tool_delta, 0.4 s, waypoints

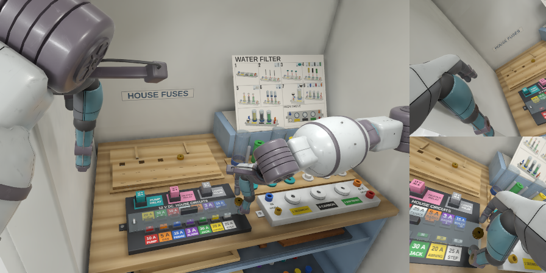R 145 587 605, -9 99 -7, -1 6 100, 39, tips 22 17 145, 22 99 147, 9 54 93. L -190 240 400, -19 96 18, 34 24 -91, 119, tips 22 14 152, 30 -130 154, 6 -130 154. Base. Camera 650, 4 52 85, 100 -7 0

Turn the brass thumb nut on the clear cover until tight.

R514491480530485492500t499500500i500501500m500500499 L500500500
